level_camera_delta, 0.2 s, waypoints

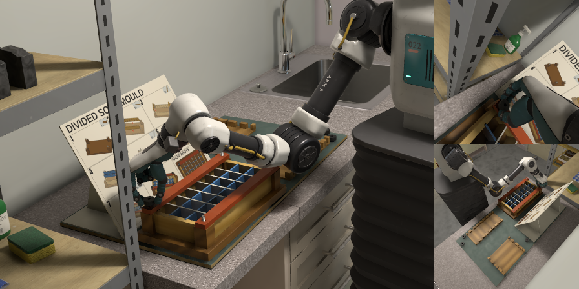R -192 702 1367, 0 100 0, -99 0 16, 21, tips 15 27 124, 24 62 126, 7 64 126, -10 41 61, -21 40 55. Base. Camera 815, -2 39 92, 100 6 0

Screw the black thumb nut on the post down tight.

R500500501500470500508t501496500i500507500m500506500r500500500l500500500 B500500500
